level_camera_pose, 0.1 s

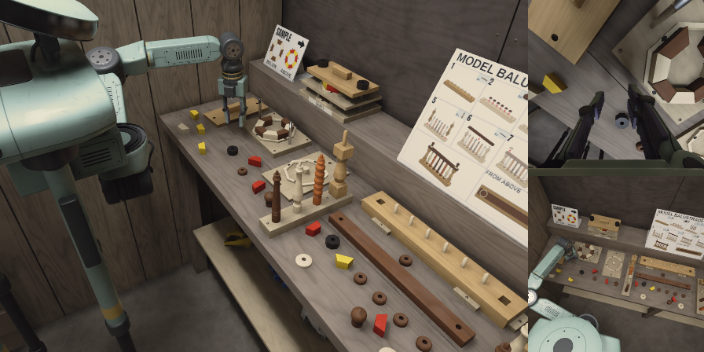R -98 687 1208, 0 100 0, 97 0 -22, 38. Base. Camera 763, 0 61 79, 100 0 0
R475672552500600500597500478038 B500500500

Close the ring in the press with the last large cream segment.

R461673555500600501600500507038
